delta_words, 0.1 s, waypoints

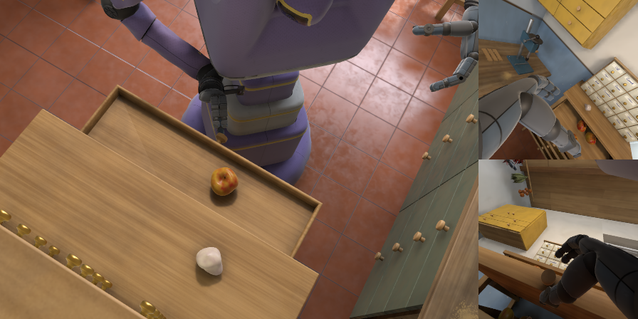R 46 1055 486, 9 13 -99, -7 -99 -13, 64, tips 17 1 106, 26 80 106, 7 80 106. L 391 696 468, -91 32 -26, -36 -32 88, 83, tips 17 11 104, 26 -92 107, 7 -92 107. Camera 1074, 8 93 36, 100 -9 0

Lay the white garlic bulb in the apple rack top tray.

R left 8 up 18 away 28 tipaway 0 open 12t500494500i500506500m500506500 L left 1 tipaway 0
